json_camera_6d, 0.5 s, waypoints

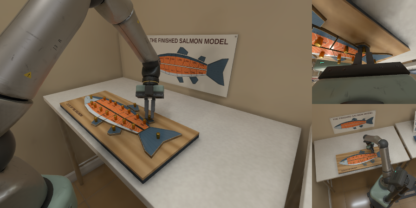R -26 47 623, -3 99 -11, 99 2 -10, 11. Base. Camera 1172, -2 -91 -42
{"arm": {"position": [-0.026, 0.047, 0.623], "rotation": [0.099, 0.113, 0.989, 0.995, 0.019, -0.101], "gripper": 0.011}, "base": [0.000, 0.000, 0.000]}

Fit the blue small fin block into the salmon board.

{"arm": {"position": [-0.026, 0.047, 0.623], "rotation": [0.098, 0.112, 0.989, 0.995, 0.020, -0.101], "gripper": 0.024}, "base": [0.000, 0.000, 0.000]}
